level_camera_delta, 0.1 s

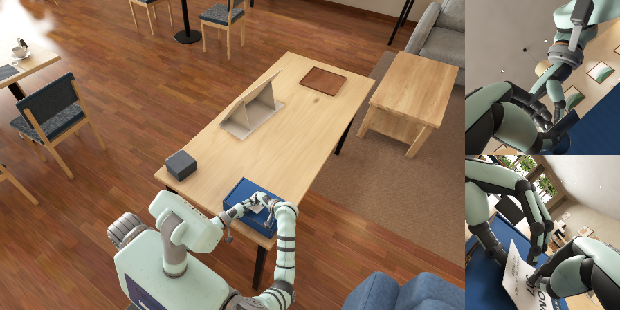R 103 1103 676, -24 90 36, -51 -43 74, 0, tips 10 41 102, 17 38 104, 3 44 105. L 76 1092 643, 73 47 50, -39 88 -27, 16, tips 13 -24 104, 18 -53 105, 4 -54 105. Base. Camera 1195, 0 76 65, 100 1 0

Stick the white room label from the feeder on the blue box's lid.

R500506500499500500500t504509496i499493497m501493497 L496500494500500500505t497505501i500500500m500500500 B500500500
